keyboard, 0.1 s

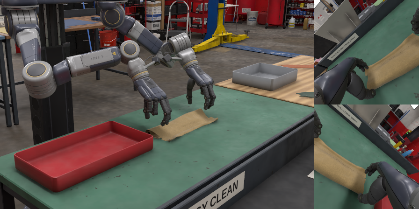R 1 462 1234, 0 100 -1, 71 -1 -70, 64, tips 15 7 124, 24 86 125, 6 86 125, -10 40 66, -21 39 60. L 159 461 1395, 0 100 0, -72 0 70, 64, tips 15 -7 124, 24 -86 125, 6 -86 125, -10 -41 66, -21 -39 60. Base. Camera 520, 0 32 95, 100 -1 0

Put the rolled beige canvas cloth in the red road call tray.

R> f10 w1 L> f10 s1 x1
